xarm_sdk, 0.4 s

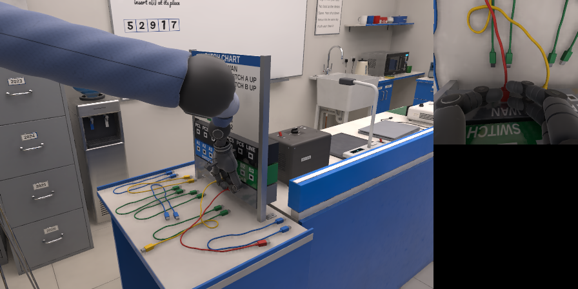R 863 -184 887, 23 11 -97, 3 99 12, 6, tips 0 -17 158, 15 10 162, -15 14 161. Base. Camera 182 -1051 1464, 55 76 -34, 80 -59 -2
arm.set_servo_cartesian([862.8, -184.0, 886.9, 173.0, 13.1, 176.5])
arm.set_gripper_position(34)
arm.move_thumb(0.0, -16.7, 158.2)
arm.move_index(15.2, 9.7, 162.4)
arm.move_middle(-15.2, 14.1, 161.2)
base.move(0.0, 0.0, 0.0)

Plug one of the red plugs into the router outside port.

arm.set_servo_cartesian([862.9, -184.0, 886.9, 172.9, 13.3, 176.2])
arm.set_gripper_position(0)
arm.move_thumb(0.0, 1.2, 146.2)
arm.move_index(15.2, -8.3, 150.4)
arm.move_middle(-15.2, -2.7, 151.0)
base.move(0.4, 0.0, 0.0)
